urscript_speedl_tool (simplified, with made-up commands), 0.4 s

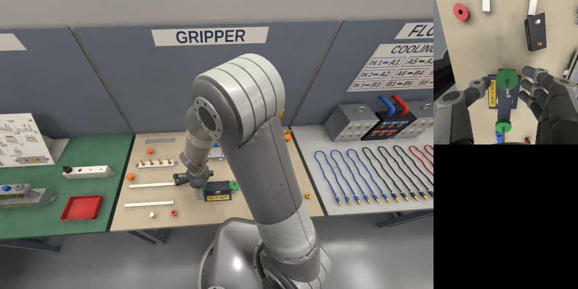R -79 791 335, -1 100 4, -7 -4 100, 63, tips 0 -44 176, 30 42 178, 0 43 178, -30 42 178. Base. Camera 1726, 0 80 59, 100 0 0

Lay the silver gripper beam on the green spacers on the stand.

speedl(in_tool([-0.024, 0.097, -0.157, 0.02, 0.00, 0.00]), a=5)
rq_move(149)
set_thumb([0.000, 0.000, 0.000])
set_index([0.000, 0.000, 0.000])
set_middle([0.000, 0.000, 0.000])
set_ring([0.000, 0.000, 0.000])
set_base([0.000, 0.000, 0.000])
